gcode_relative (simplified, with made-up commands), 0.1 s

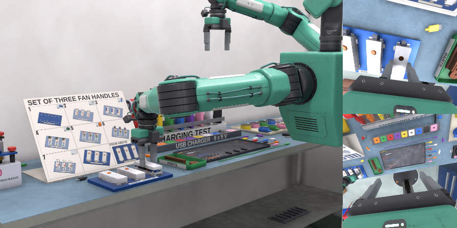R 536 35 1236, 0 0 -100, 0 -100 0, 110. L 450 481 847, 0 0 -100, 1 -100 0, 37. Base. Camera -766 1495 1255, 73 -67 -15, -68 -73 0

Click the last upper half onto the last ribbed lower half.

T2 G91 G1 X-0.3 Y-0.3 Z-1.2 A0.0 B0.0 C0.0 S0.0
